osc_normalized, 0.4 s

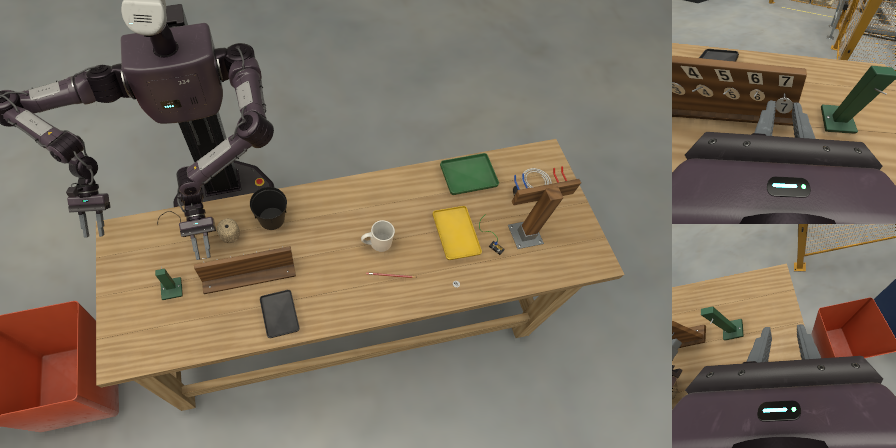R 528 -330 224, 76 -11 -65, -14 -99 0, 36. L 614 -22 96, 91 0 -42, 0 -100 0, 24. Base. Camera 1442 253 1729, -46 10 -88, 21 98 0

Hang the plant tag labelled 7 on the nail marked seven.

[0.000, 0.000, 0.000, 0.000, 0.000, 0.000, 0.34, 0.032, 0.005, -0.017, 0.000, 0.000, 0.000, 0.63, 0.000, 0.000, 0.000]
